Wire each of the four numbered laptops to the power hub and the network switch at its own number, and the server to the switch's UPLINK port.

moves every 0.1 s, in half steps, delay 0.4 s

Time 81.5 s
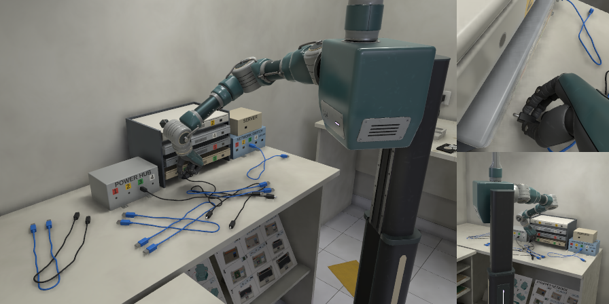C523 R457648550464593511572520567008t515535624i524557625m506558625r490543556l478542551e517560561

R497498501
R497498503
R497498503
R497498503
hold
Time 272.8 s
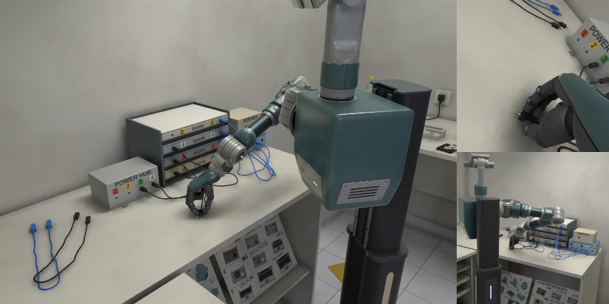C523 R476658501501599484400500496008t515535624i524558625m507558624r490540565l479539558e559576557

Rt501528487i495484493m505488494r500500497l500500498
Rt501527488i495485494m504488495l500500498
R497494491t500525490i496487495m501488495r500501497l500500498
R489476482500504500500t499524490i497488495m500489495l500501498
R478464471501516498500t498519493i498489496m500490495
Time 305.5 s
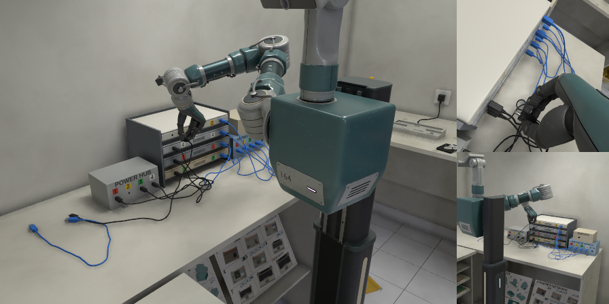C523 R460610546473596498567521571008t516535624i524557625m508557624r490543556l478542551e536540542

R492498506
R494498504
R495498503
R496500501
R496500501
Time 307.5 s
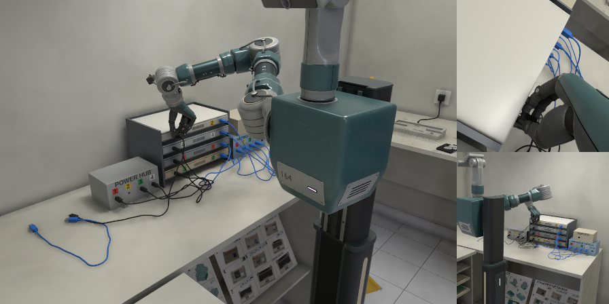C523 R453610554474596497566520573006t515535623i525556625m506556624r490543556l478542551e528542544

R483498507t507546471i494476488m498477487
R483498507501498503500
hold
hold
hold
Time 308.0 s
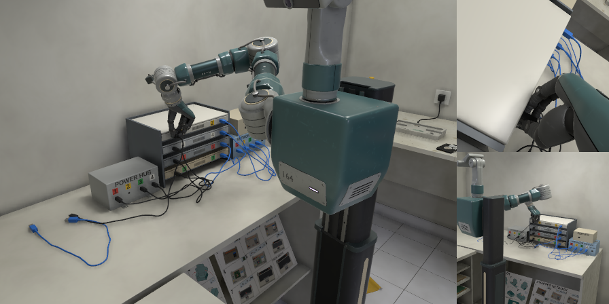C523 R452610554474597497566520572006t515535623i524557625m507556624r490543556l478542551e526542544

R494500500
R502502494500498500500
R503502492
hold
hold
R501498496500500500500
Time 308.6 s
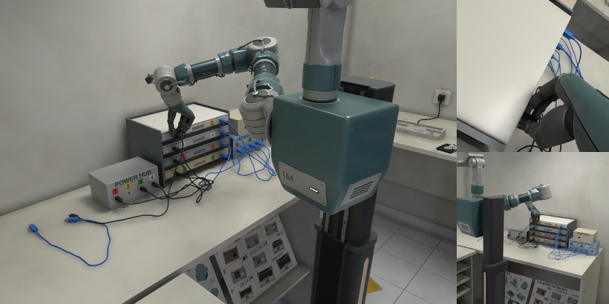C523 R452610555474596497566520572006t515536623i524557625m506556625r490543556l478542551e526542544

hold
hold
hold
Rt505540477i495479490m499480488
Rt502519493i498491497m499491496
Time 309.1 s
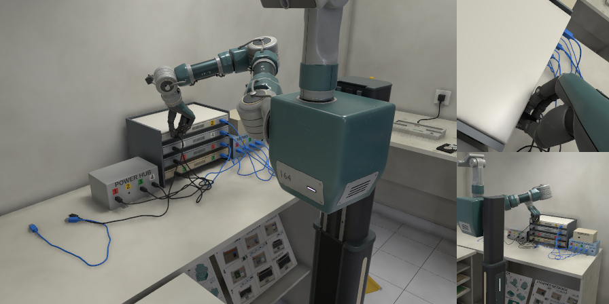C523 R452610554474597497566520572006t516535623i524557625m506556625r490543556l478542551e527541544

R499500496500498500500t500499500i500501500m501500500
Rt500499500m501501500
Rt500499500i500502500m500502500
Rt499499500i500502500m500502500
Rt499497500i500504500m500504500
Rt499493500i500508500m500507500r500499502l500499501
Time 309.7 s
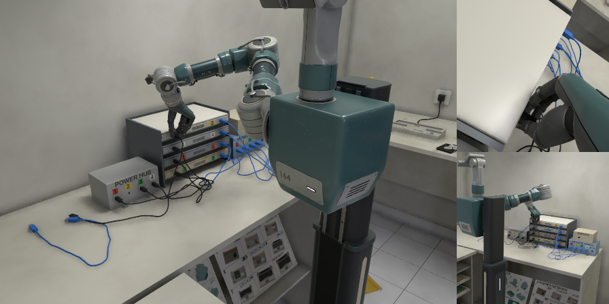C523 R452610554474597497566520573008t516534624i524558626m506557625r490543556l478542551e528541543

Rt499494500i500509499m500507500r500498506l501498505
Rt500497500i499508499r500498504l500498504
Ri499506499r500498506l501498506
Ri499503500r500499505
Ri500498501r500499505l501500504
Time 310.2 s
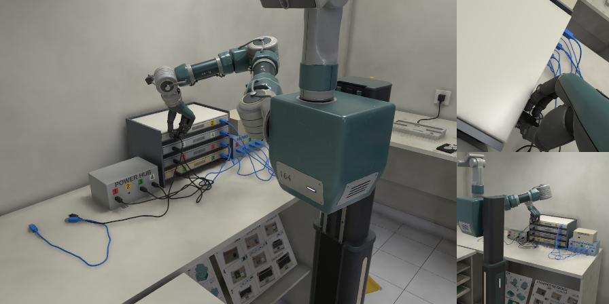C523 R452610554474597497566520573020t515528624i524564625m506563625r490543557l478541551e528541543

R501500496i500496501r500500502l500500502
R502500494r500500502
R511494480r500500501l500500501
R523484461
R531480432500498500500
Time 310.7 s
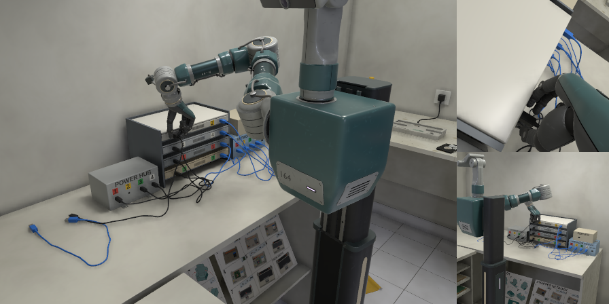C523 R452610554474597497566520573026t515527624i523570625m506567625r490540565l479539558e528541543

R530480405501494498500e509496499
R520490389503488497500e484502503
R507502380503486497500e456504506
R488518378503484497500e417490502
R472532381505482497500e382480494
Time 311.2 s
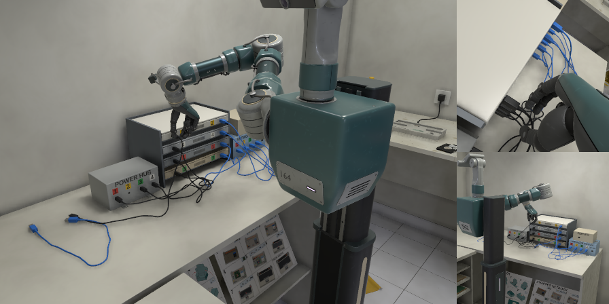C523 R457608544474597497565520574025t515527624i523567625m506567625r490540566l479539560e531539542

R455544388506480496500e355492487
R442552396506478496500
R427554410506478496500
R413552425505478497500
R404548440504476499500
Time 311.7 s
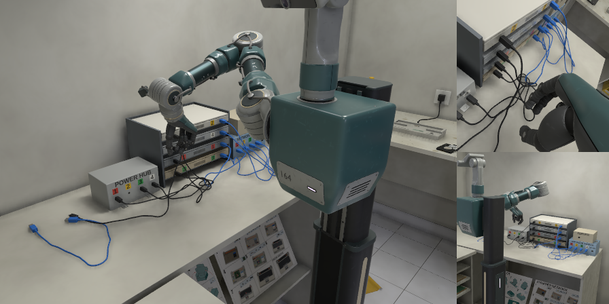C523 R455611513477597498554515583025t515527624i523567625m506567625r490540566l479539560e515537543

R400544454506476500500
R393540468508478501500
R389538480506478500500
R387536492506480500500
R386536500506482502500e457550458
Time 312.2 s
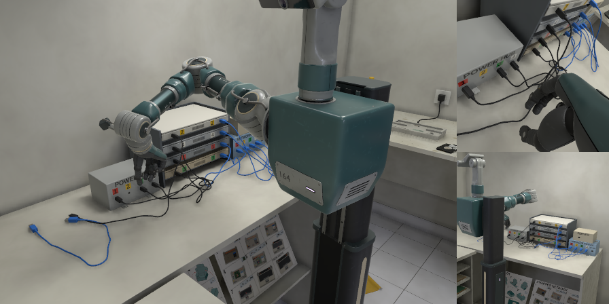C523 R432625493481598499535508593025t515527624i523567625m506567625r490540566l479539560e477555536

R390536507506484502500e465540461
R398532514505486504500e470538463
R423530516505488504500
R449522514503492503500
R473510510
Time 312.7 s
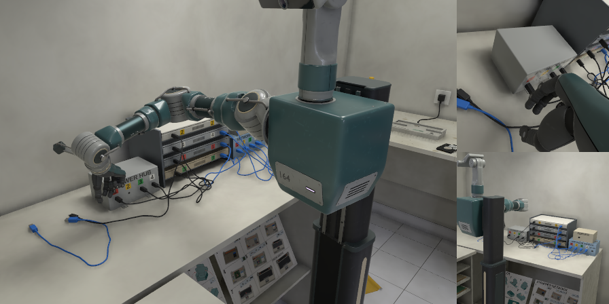C523 R402636489482598501518503598025t515527624i523567625m506567625r490540566l479539560e461575524

hold
R501498503
hold
hold
hold
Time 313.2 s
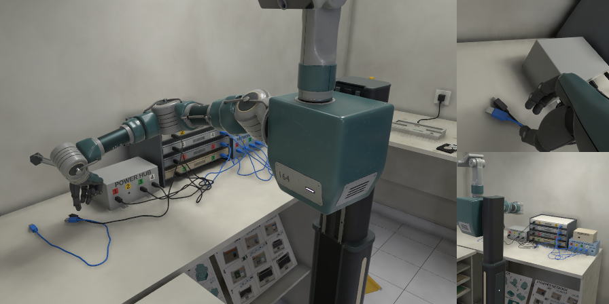C523 R386643492481598502511500599025t515527624i523567625m506567625r490540566l479539560e455582516

R502496501
R503494503
hold
R504498501
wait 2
R482500502500498500500
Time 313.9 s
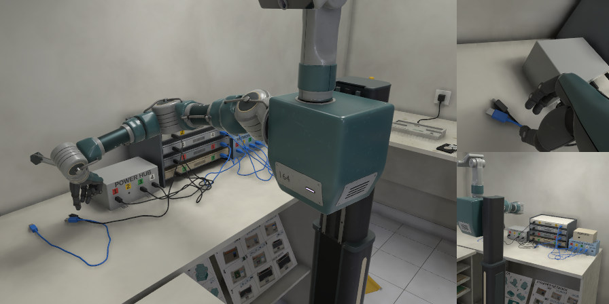C523 R386643492481598502511500599025t515527624i523567625m506567625r490540566l479539560e455582517

R459504503
R442510504500496500500
R434516503502496501500
R435522506502496501500
R444526504
R461530504501496503500
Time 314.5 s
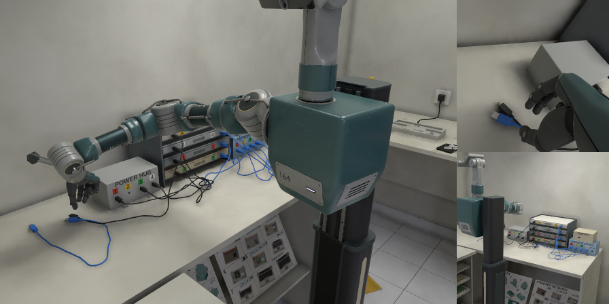C523 R381643493481598502510500599025t515527624i523567625m506567625r490540566l479539560e454583514

R478534501
R494532500
R503528499
R507520498
R509510497
